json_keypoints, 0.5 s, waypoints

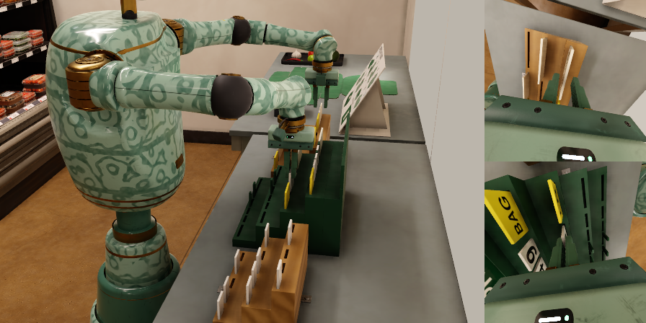R 449 -15 167, 0 0 -100, -100 0 0, 4. L 478 570 169, 0 0 -100, 100 0 0, 24. Base. Camera 610 -1361 778, -19 90 -39, 98 20 -1
{"right": {"points": [448.5, -14.7, 286.9, 460.8, -14.9, 166.9, 436.9, -15.0, 166.9]}, "left": {"points": [478.0, 570.0, 289.3, 499.5, 570.2, 169.2, 455.6, 570.3, 169.4]}, "base": [0.0, 0.0, 0.000]}

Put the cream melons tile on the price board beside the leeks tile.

{"right": {"points": [448.9, -15.0, 272.9, 458.9, -14.9, 152.9, 438.9, -15.0, 152.9]}, "left": {"points": [478.0, 569.8, 269.3, 499.5, 570.3, 149.2, 455.6, 570.1, 149.4]}, "base": [0.3, 0.2, 0.000]}
